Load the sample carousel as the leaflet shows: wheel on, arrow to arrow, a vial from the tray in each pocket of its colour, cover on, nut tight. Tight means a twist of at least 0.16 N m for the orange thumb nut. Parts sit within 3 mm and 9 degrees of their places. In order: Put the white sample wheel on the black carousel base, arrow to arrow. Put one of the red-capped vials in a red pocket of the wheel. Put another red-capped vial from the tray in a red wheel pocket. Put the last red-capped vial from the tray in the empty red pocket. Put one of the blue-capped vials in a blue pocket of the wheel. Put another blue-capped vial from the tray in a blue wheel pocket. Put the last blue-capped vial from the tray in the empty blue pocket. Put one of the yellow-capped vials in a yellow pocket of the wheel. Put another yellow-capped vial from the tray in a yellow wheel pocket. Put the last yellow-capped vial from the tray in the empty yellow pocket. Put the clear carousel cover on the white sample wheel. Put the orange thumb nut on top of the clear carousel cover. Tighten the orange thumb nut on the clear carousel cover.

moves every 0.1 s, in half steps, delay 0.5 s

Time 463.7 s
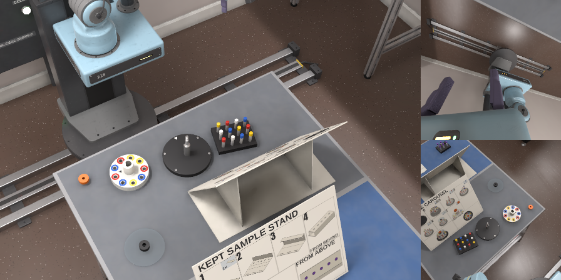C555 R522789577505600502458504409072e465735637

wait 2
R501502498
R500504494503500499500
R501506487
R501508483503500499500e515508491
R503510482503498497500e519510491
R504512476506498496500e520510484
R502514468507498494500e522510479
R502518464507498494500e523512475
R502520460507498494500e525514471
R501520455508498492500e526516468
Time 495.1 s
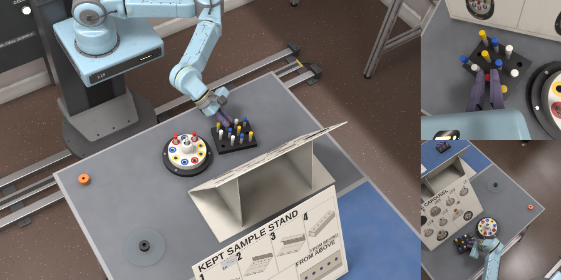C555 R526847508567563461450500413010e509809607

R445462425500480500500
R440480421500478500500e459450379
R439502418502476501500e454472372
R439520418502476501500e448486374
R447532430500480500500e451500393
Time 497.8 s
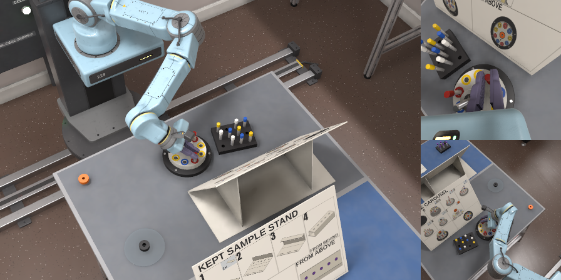C555 R501843475576563486481500402010e491791556

hold
hold
R500492500e500502500
R499480497e498496499
R506466502
R516450513500504500500
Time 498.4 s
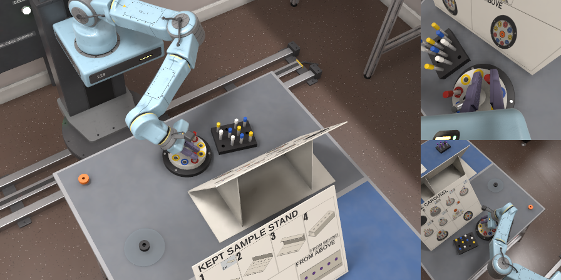C555 R501843475576563486481500402016e491792556

R534450532498508499500
R555460551499512497500e540492580
R567476563501516498500e549510596
R574484568501518498500e548520604
R573492569499518497500e543528609
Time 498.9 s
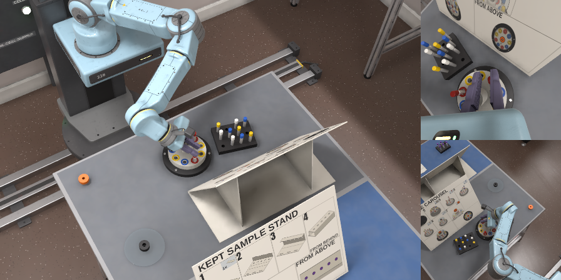C555 R502837475576563485481500402016e491790557

R572504567499518497500e536534606
R572516567499518497500e530544604
R567528563498518499500e524554599
R561536556498516499500e517556585
R551536549499512497500e510552569
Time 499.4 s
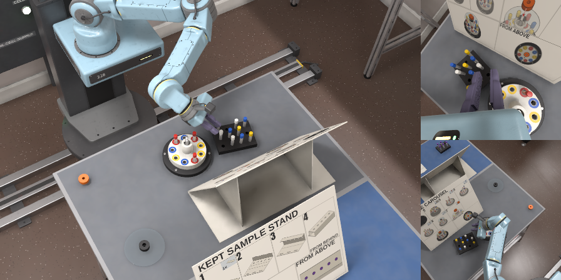C555 R518829491574562475468500405016e501788578

R536530534499508497500
R517524516
R505518504500502500500
R500508500
R500504500
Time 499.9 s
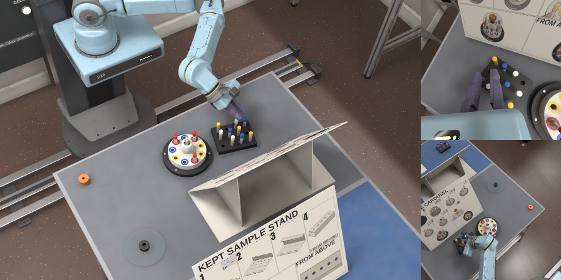C555 R537836508570561463453500412016e509801606

hold
R500502500
hold
hold
hold
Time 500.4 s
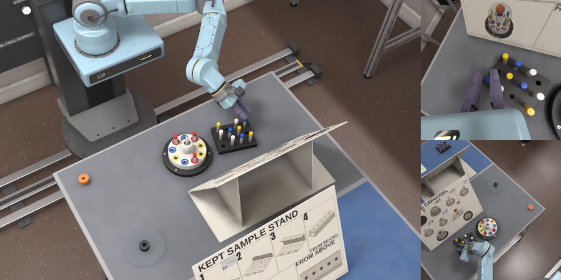C555 R540840511570560460450500413016e509807612

R501508503
R501518503
R502524505
R502522505
R503518503
R502512501
R499506502
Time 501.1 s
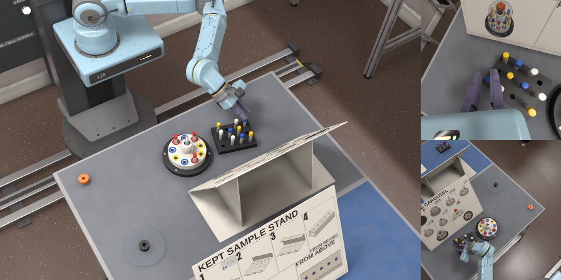C555 R540842511569560460450500413016e509808613

R499502502e500510504
R500502500
hold
hold
R500500500500500500484
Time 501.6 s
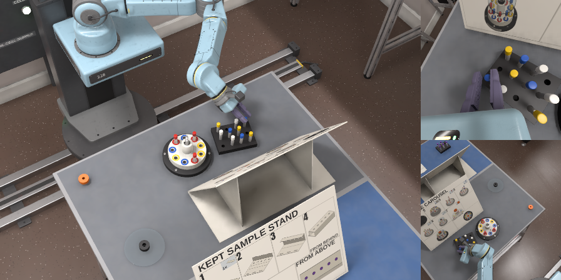C555 R541847512570560460450500413016e510811613

hold
hold
hold
hold
hold
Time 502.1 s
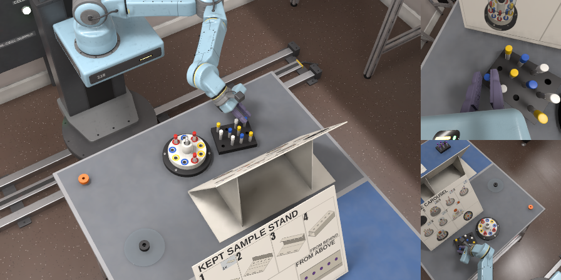C555 R540847512570560460450500413016e510812614

hold
hold
R500486500
R500466500
R497440501e497458501
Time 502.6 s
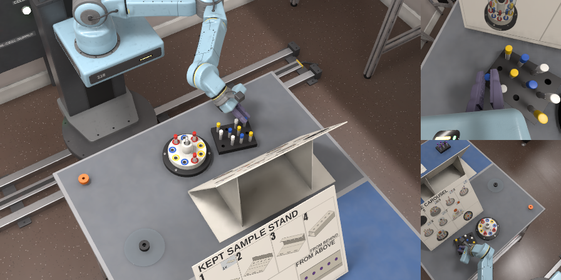C555 R540847512570560460450500413010e510812614

R491420501500502500500e495444502
R461426499500508500500e493444506
R431442499500514500500e493452512
R411468495500520500500e494466510
R400488491500524500500e496478505
R396502480499524502500e498488488
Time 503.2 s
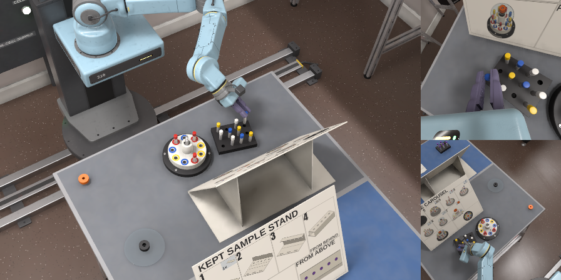C555 R540837512569560460450500413010e509807614

R398506468501524503500e500498468
R402514455502524501500
R410520445500524500500
R425522447500522500500
R440522456500518500500e501522451
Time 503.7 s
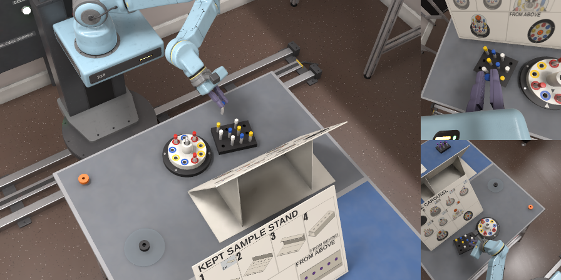C555 R518827511562560449437500423010e508795616

R465520475
R485520489499504502500
R494512498
R498506499
hold
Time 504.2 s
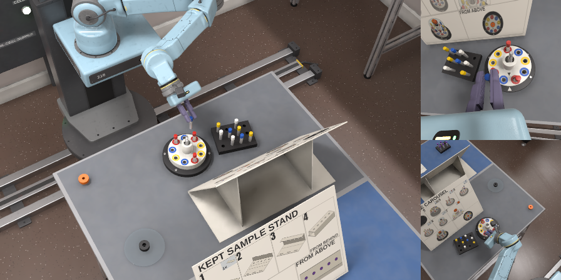C555 R495831498550560438422500438010e508796603

hold
hold
hold
hold
R501512498
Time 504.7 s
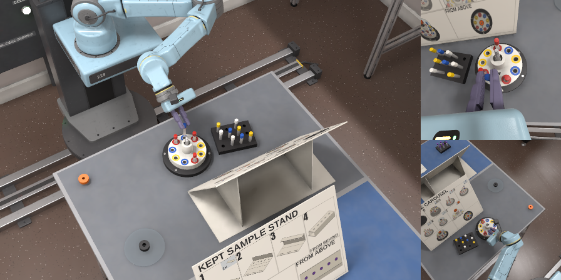C555 R491835496547560436420500440010e508800599

R501524498
R501532498
R500532500
R500526500e503528499
R502518501
R502508501
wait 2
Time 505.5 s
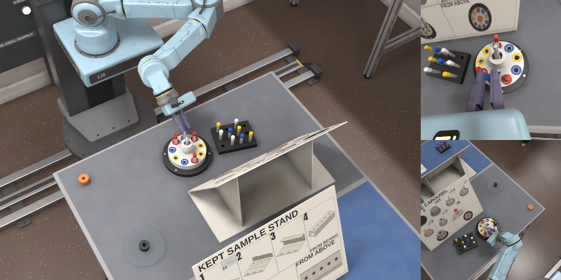C555 R491839495547560436420500440010e508803598

R500500500501500498514
R500500500501500498506
hold
hold
hold
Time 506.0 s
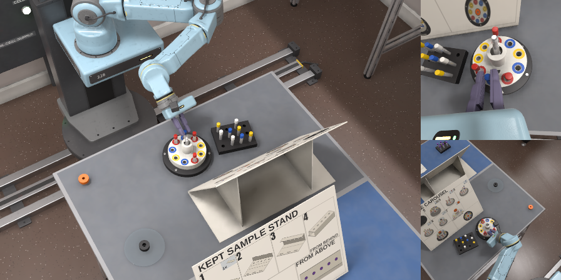C555 R491843495547560436420500440010e509808598

hold
R500494500
R498480499
R511472500500496500500
R533474503499488502500
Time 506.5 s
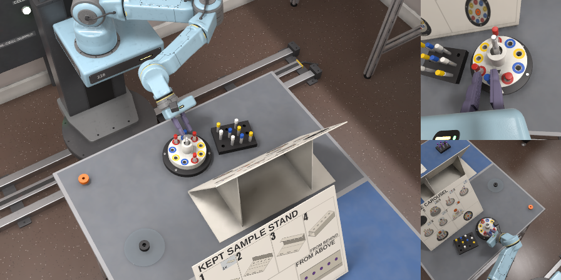C555 R491843495548560436420500440016e509807598

R562480508501480503500e499482513
R584484511502472501500e500488511
R598492510502468501500e500490506
R601500512501468503500e499496502
R594506513501470503500
R580512512502474501500
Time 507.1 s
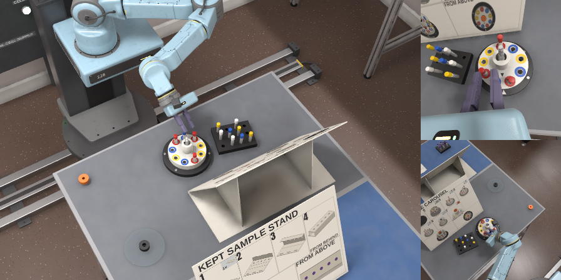C555 R495838496550560438422500437016e508802598

R552516506502482501500
R526518504500490500500e502516496
R508514501e502518496
R502508501
R500502500
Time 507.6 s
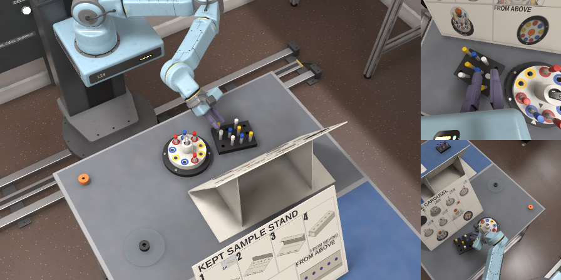C555 R520837499564562455443499418016e508801600

R500502500
hold
hold
hold
hold
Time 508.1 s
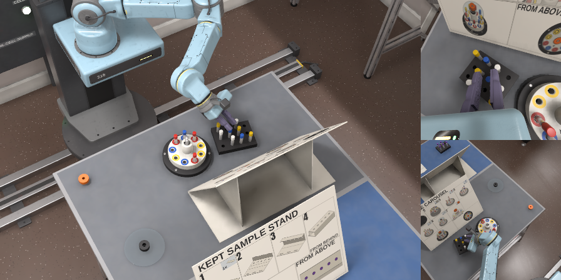C555 R528841500568563461451500413016e508803599

R499508502
R499516502
R501522503
R501522503
R501518503
R501512503
hold
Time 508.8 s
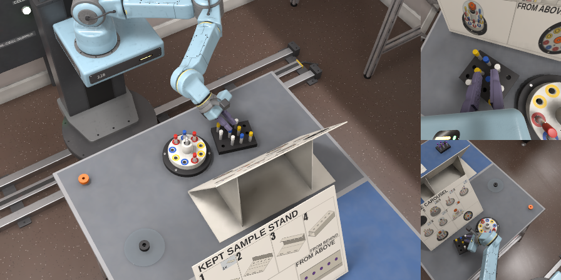C555 R528841500568563461450500413016e508804599

R502502501
R500502500500500500484
hold
R500500500
hold
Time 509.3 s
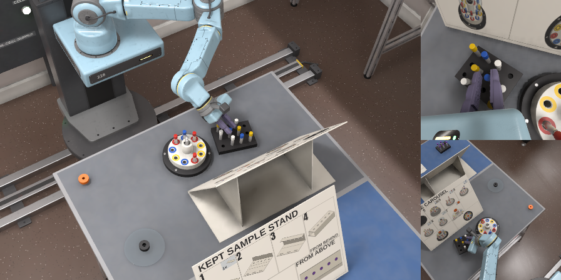C555 R528846501568563461450500413016e509807600

hold
hold
hold
hold
R500484500e499494497
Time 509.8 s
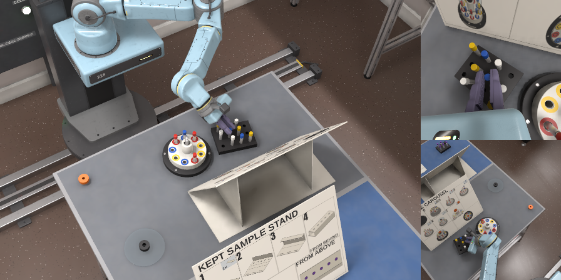C555 R528847501568563461450500413011e509807600

R500464500e498482499
R497438501e495454502
R489416500500504500500e491436505
R461414499502512501500e491440511
R434428498502522501500e491448516
R414448494500530500500e493466512
